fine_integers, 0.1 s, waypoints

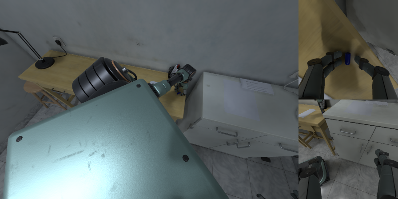R 497 -328 146, 37 70 -61, 90 -44 3, 126, tips 0 -75 146, 12 74 147, -12 74 147. L 541 359 18, 0 0 -100, 2 -100 0, 30, tips 0 24 146, 12 -23 146, -12 -23 147. Camera 86 57 741, 25 44 -86, 87 -50 0
49705,-32781,14646,-20947,-13269,-10621,12610,0,-7487,14559,1151,7361,14675,-1151,7361,14675,54123,35876,1817,-31405,-244,-11,2995,0,2394,14579,1152,-2314,14623,-1152,-2307,14677

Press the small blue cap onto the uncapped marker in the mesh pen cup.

49711,-32747,14605,-20949,-13278,-10631,12610,0,-7487,14560,1151,7360,14675,-1152,7360,14675,53979,35843,1551,-31391,-323,-100,1003,0,1262,14583,1151,-1394,14689,-1152,-1329,14680
